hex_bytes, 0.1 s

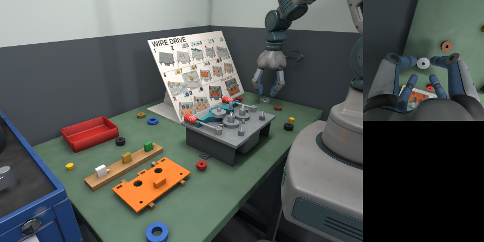R 346 309 880, 0 100 0, -91 0 -40, 50, tips 0 -35 157, 35 0 157, 0 35 157, -35 0 157. Base. Camera 364, -1 45 89, 100 1 0

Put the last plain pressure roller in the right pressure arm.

7FA801854800800800B06800800800800800800800800800800800800800800800
